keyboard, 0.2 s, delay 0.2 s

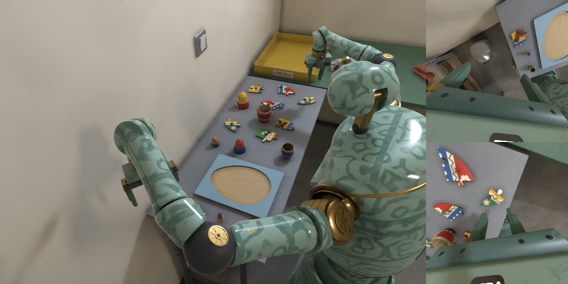R 444 794 1270, 0 100 1, 100 0 4, 42. L -206 628 484, 0 100 1, 90 -1 43, 110. Base. Camera 939, -5 68 73, 100 8 0

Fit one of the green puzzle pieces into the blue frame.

R> a1 f34
